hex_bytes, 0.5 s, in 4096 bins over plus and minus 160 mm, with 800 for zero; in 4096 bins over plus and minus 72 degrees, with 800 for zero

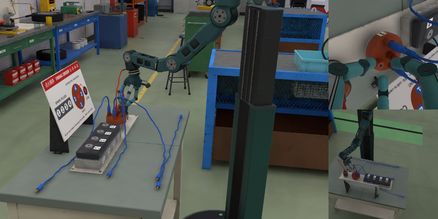R -190 671 1962, -32 81 -49, -71 -55 -44, 29, tips 0 -23 153, 20 11 152, -20 12 152. Base. Camera 1659, 1 34 94, 100 -3 0

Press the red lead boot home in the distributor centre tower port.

7E08CA88C816832807CD2800800800800800800800800800800800800
